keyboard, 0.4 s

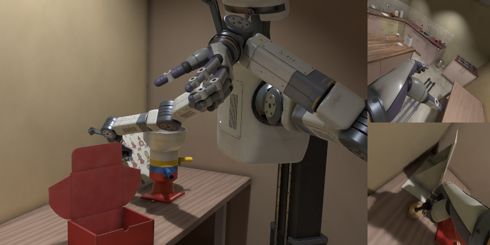R -267 614 2248, 0 100 0, 32 0 95, 9, tips 14 29 124, 16 62 126, 7 44 72, -10 40 63, -21 39 57. L -10 97 884, -78 46 -42, -47 -1 88, 96, tips 15 12 123, 21 -106 124, 4 -106 125, -13 -107 122, -28 -104 102. Base. Camera 723, 1 18 98, 100 -3 0

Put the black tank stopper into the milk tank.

R> d1 r56 q4 x9 thumb 1 2 -1 index 1 -3 -2 middle 0 0 -4 ring 0 0 -4 little 0 0 -3
